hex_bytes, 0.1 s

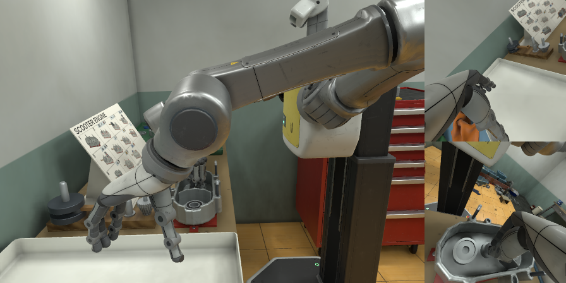R -68 396 839, 0 100 0, 86 0 -51, 0, tips 17 40 135, 18 61 136, 7 47 80, -11 43 71. L -115 274 382, 0 100 0, 94 0 -34, 104, tips 9 10 133, 25 -112 135, 6 -113 135, -11 -113 131. Base. Camera 1243, -1 30 96, 100 4 0

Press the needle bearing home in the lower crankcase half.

804802819800800800FFF800800800800800800800800800800800800800800800800800800000800800800800800800800800800800800800800800800
